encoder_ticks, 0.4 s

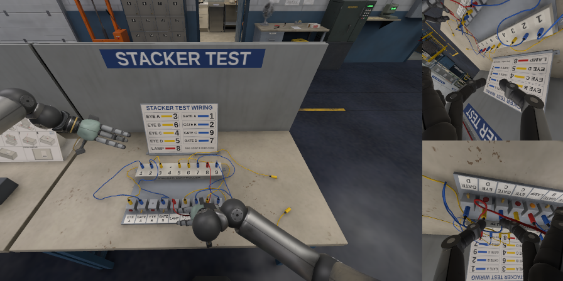R joints 16 15 -56 117 -54 -94 6, 405 34 127, 52 8 -85, -25 97 -6, 24, tips 0 -21 145, 23 103 129, 0 20 147, -23 106 126. L joints 78 64 -78 69 -69 40 -22, 614 366 314, 22 -73 -65, 61 62 -49, 23, tips 0 21 145, 23 -102 129, 0 -19 147, -23 -99 133. Torso joints 921. Base. Head 0 45. Camera 136 4 790, 70 0 -71, 0 -100 0
2225,2216,1410,3384,1439,983,2121,24,0,-21,145,23,103,129,0,20,147,-23,106,126,2941,2771,1164,2829,1264,2500,1799,23,0,21,145,23,-102,129,0,-19,147,-23,-99,133,921,0,0,2048,2048,2560

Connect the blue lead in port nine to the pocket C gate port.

2120,2226,1558,3447,1390,945,1835,24,0,-22,145,23,103,129,0,20,147,-23,107,125,2941,2769,1163,2827,1264,2500,1799,23,0,21,145,23,-102,129,0,-20,147,-23,-102,129,921,0,0,2048,2048,2561
